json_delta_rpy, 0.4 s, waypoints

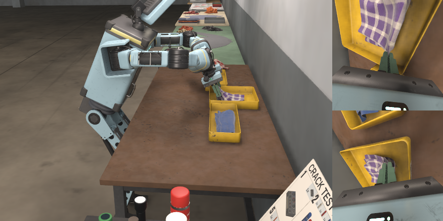R 572 -93 66, 42 1 -91, -91 -1 -42, 3. L 574 67 67, 42 0 -91, -91 -1 -42, 3. Base. Camera 516 -1957 701, -12 92 -37, 99 12 -1

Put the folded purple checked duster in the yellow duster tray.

{"right": {"position": {"x": -13.1, "y": 0.3, "z": -14.0}, "rotation": {"roll": 0.1, "pitch": 7.3, "yaw": 0.9}, "grip": 0.03}, "left": {"position": {"x": -15.1, "y": 0.3, "z": -13.1}, "rotation": {"roll": 0.0, "pitch": 6.9, "yaw": 0.7}}, "base": {"forward": -0.3, "left": -0.2, "turn_left": 0.0}}
